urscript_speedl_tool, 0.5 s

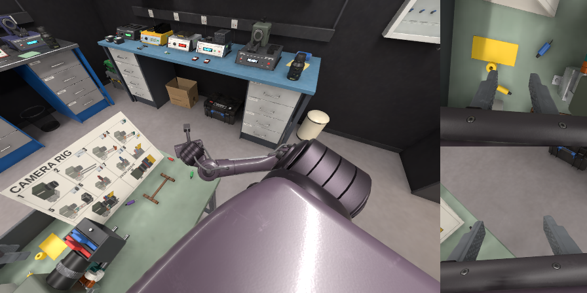R -153 534 439, -29 64 71, 93 3 36, 76. L -600 537 27, 5 99 13, 95 0 -32, 40. Base. Camera 679, 0 78 63, 100 0 0

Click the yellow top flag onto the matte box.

speedl(in_tool([0.000, 0.001, 0.001, 0.00, 0.00, 0.00]), a=5) # right
rq_move(79) # right
speedl(in_tool([-0.047, -0.079, 0.091, -0.02, -0.26, 0.21]), a=5) # left
rq_move(162) # left
set_base([0.000, 0.000, 0.000])
